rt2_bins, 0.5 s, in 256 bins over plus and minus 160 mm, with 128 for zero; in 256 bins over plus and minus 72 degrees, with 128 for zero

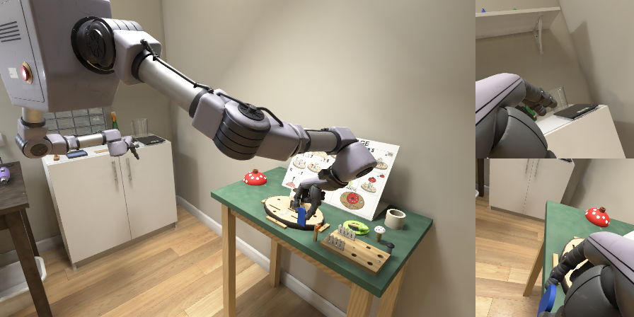R 332 -586 131, -22 13 -97, 57 82 -2, 14, tips 15 27 124, 22 66 125, 5 45 62, -12 43 56, -28 40 50. L 500 452 108, 65 29 -70, -40 -66 -64, 96, tips 15 12 123, 26 -105 124, 5 -106 125, -16 -106 122, -40 -102 103. Base. Camera -332 -787 528, 79 52 -33, 55 -83 1

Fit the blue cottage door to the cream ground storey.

0 147 139 126 116 153 100 255 128 128 128 128 128 128 128 128 128 128 128 128 128 128 128 128 128 128 128 128 128 0 128 128 128 128 128 128 128 128 128 128 128 128 128 128 128 128 128 128
